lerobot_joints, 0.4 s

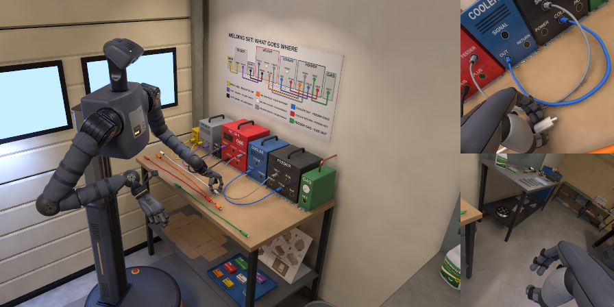R joints -33 30 -28 143 -30 -78 75, 288 -200 985, 16 10 -98, 86 -50 9, 23, tips 15 28 124, 24 66 126, 6 66 125, -10 41 66, -22 39 60. L joints -12 39 -27 104 -11 -67 96, 386 336 835, 10 -8 -99, -65 -76 -1, 22, tips 15 -28 125, 23 -65 126, 7 -65 125, -10 -40 66, -21 -39 59. Torso joints 885. Base. Camera 824 -1387 1938, -19 88 -44, 97 22 3
{"right_j1.pos": -33.1, "right_j2.pos": 30.2, "right_j3.pos": -28.1, "right_j4.pos": 143.0, "right_j5.pos": -30.3, "right_j6.pos": -77.6, "right_j7.pos": 75.0, "right_grip.pos": 24, "right_thumb_x.pos": 15.0, "right_thumb_y.pos": 27.9, "right_thumb_z.pos": 124.4, "right_index_x.pos": 24.3, "right_index_y.pos": 65.8, "right_index_z.pos": 125.7, "right_middle_x.pos": 6.2, "right_middle_y.pos": 65.9, "right_middle_z.pos": 125.4, "right_ring_x.pos": -9.7, "right_ring_y.pos": 40.7, "right_ring_z.pos": 66.1, "right_little_x.pos": -21.5, "right_little_y.pos": 38.9, "right_little_z.pos": 59.6, "left_j1.pos": -12.1, "left_j2.pos": 38.9, "left_j3.pos": -27.0, "left_j4.pos": 104.5, "left_j5.pos": -11.4, "left_j6.pos": -66.8, "left_j7.pos": 96.4, "left_grip.pos": 23, "left_thumb_x.pos": 15.4, "left_thumb_y.pos": -27.9, "left_thumb_z.pos": 125.0, "left_index_x.pos": 23.3, "left_index_y.pos": -65.3, "left_index_z.pos": 125.8, "left_middle_x.pos": 6.6, "left_middle_y.pos": -65.1, "left_middle_z.pos": 124.9, "left_ring_x.pos": -9.8, "left_ring_y.pos": -39.9, "left_ring_z.pos": 65.7, "left_little_x.pos": -21.4, "left_little_y.pos": -38.9, "left_little_z.pos": 59.4, "t1.pos": 884.5, "forward.pos": 0.0, "left.pos": 0.0, "turn_left.pos": 0.0}

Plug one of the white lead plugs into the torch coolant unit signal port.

{"right_j1.pos": -33.0, "right_j2.pos": 30.1, "right_j3.pos": -28.2, "right_j4.pos": 143.0, "right_j5.pos": -30.4, "right_j6.pos": -77.7, "right_j7.pos": 74.9, "right_grip.pos": 24, "right_thumb_x.pos": 15.1, "right_thumb_y.pos": 27.9, "right_thumb_z.pos": 124.4, "right_index_x.pos": 24.3, "right_index_y.pos": 65.4, "right_index_z.pos": 125.7, "right_middle_x.pos": 6.6, "right_middle_y.pos": 65.9, "right_middle_z.pos": 125.4, "right_ring_x.pos": -9.7, "right_ring_y.pos": 40.9, "right_ring_z.pos": 65.5, "right_little_x.pos": -21.3, "right_little_y.pos": 38.9, "right_little_z.pos": 59.7, "left_j1.pos": -11.9, "left_j2.pos": 39.7, "left_j3.pos": -28.1, "left_j4.pos": 104.2, "left_j5.pos": -11.1, "left_j6.pos": -66.6, "left_j7.pos": 97.5, "left_grip.pos": 21, "left_thumb_x.pos": 15.4, "left_thumb_y.pos": -30.9, "left_thumb_z.pos": 124.4, "left_index_x.pos": 23.3, "left_index_y.pos": -62.3, "left_index_z.pos": 125.9, "left_middle_x.pos": 6.6, "left_middle_y.pos": -64.0, "left_middle_z.pos": 125.7, "left_ring_x.pos": -9.9, "left_ring_y.pos": -39.8, "left_ring_z.pos": 65.7, "left_little_x.pos": -21.5, "left_little_y.pos": -38.9, "left_little_z.pos": 59.7, "t1.pos": 883.9, "forward.pos": 0.0, "left.pos": 0.0, "turn_left.pos": 0.0}
